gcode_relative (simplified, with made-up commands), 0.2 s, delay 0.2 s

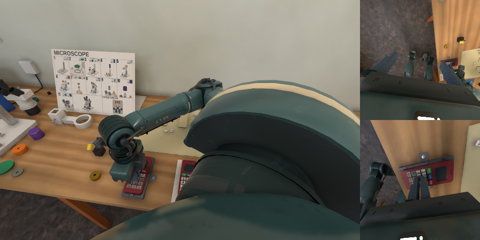R 318 -182 829, 0 0 -100, 44 -90 0, 5. L 471 96 1120, 0 0 -100, 0 -100 0, 110. Base. Head -57 43. Camera 75 -69 1286, 40 -61 -68, -84 -55 0

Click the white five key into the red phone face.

T1 G91 G1 X0.0 Y-0.1 Z-6.8 A0.0 B0.0 C0.0 S7.4
